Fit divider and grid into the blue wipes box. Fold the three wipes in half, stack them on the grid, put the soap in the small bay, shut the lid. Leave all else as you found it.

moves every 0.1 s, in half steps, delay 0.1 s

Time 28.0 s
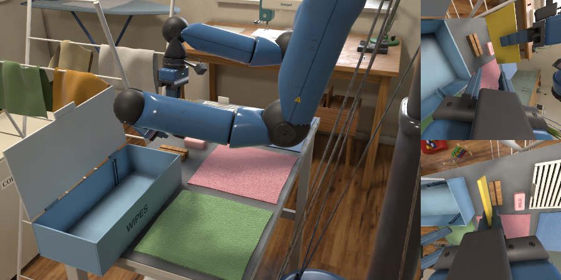C528 R470633532492598484537518591008e553588539 L470627498525564573569436533040e534596441

L483506439475532534500
L481514429473536535500
L479522418474538537500
L474528411472540538500
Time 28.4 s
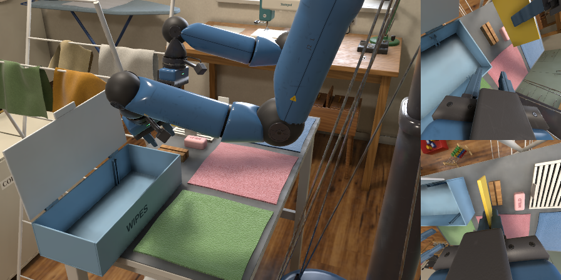C528 R470633532492598484537518591008e553588539 L466629483521582553590463522040e531595441

L474530407469544536500
L472530405467546534500
L471530406467548530500
L473530410466548525500
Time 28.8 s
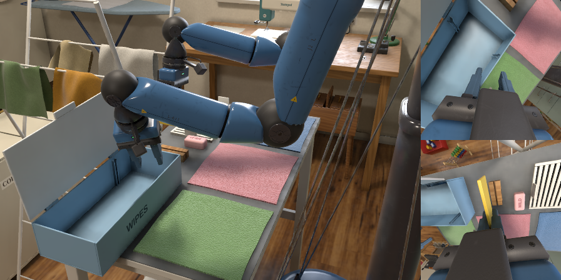C528 R470633532492598484537518591008e553588539 L460636462511596527599491494040e531595440

L475526416467546522500
L480522431472536516500
L487514456481524508500
L493508476489514505500
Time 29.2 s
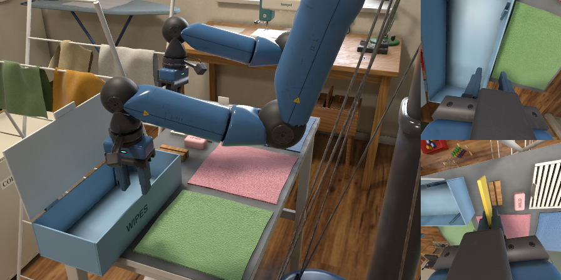C528 R470633532492598484537518591008e553588539 L455641447502600505594500467040e532596439

hold
hold
L500500500500500500500
hold
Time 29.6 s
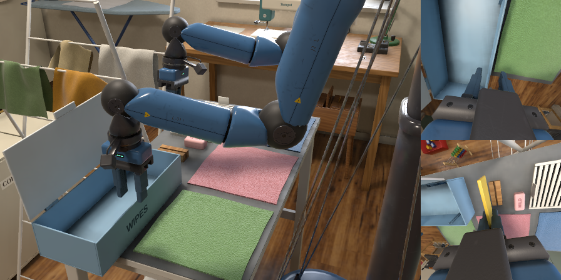C528 R470633532492598484537518591008e553588539 L454642443500600500592500461040e533596439

hold
hold
L501508502500500500484
L501520502
L503536501
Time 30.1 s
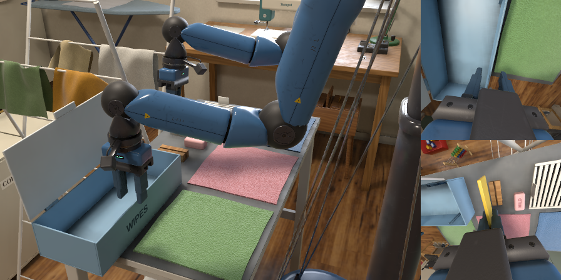C528 R470633532492598484537518591008e553588539 L454643444500600500592500461039e533596439

L503548501
L503548501
L501542502
L500530500
